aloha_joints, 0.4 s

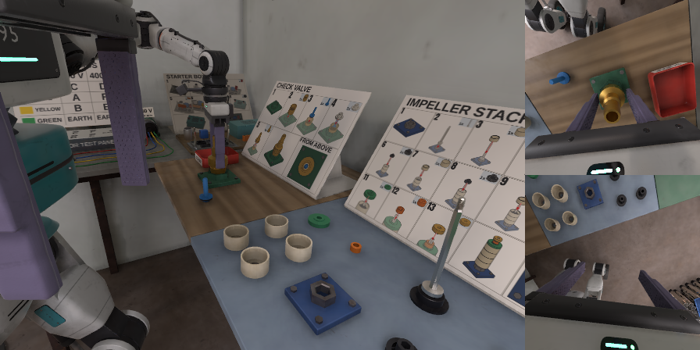R joints 106 56 -80 120 -69 105 -112, 357 -227 227, 0 0 -100, 0 -100 0, 128. L joints -49 110 39 119 96 -74 -121, 375 351 64, 0 0 -100, -28 96 0, 65. Torso joints 317. Base. Camera 471 -412 330, 4 92 -38, 100 -4 2
[-0.854, 1.916, 0.675, 2.081, 1.667, -1.283, -2.119, 0.51, 1.857, 0.975, -1.392, 2.094, -1.213, 1.838, -1.956, 1.00, 0.317, 0.000, 0.000, 0.000]

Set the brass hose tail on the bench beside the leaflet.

[-0.870, 1.907, 0.695, 2.081, 1.660, -1.291, -2.669, 0.51, 1.857, 0.974, -1.393, 2.094, -1.213, 1.838, -1.956, 1.00, 0.317, 0.000, 0.000, -0.001]
